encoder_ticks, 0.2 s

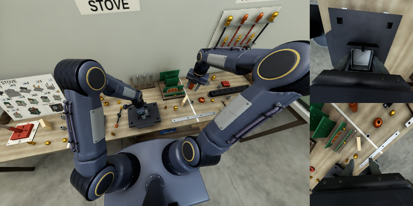R joints 6 15 -7 100 -20 62 38, 425 -340 240, 0 0 -100, -67 -74 0, 44. L joints -34 52 -11 108 -6 26 122, 400 -1 65, 0 -12 -99, 100 0 0, 74. Torso joints 476. Base. Camera 40 -15 756, 52 -11 -85, -20 -98 0
2118,2221,1970,3184,1821,2754,2484,44,1663,2635,1918,3282,1980,2349,3431,74,476,0,0,2048

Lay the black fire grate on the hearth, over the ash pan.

2118,2221,1970,3184,1821,2754,2484,44,1656,2604,1915,3285,1982,2377,3429,74,476,0,0,2048
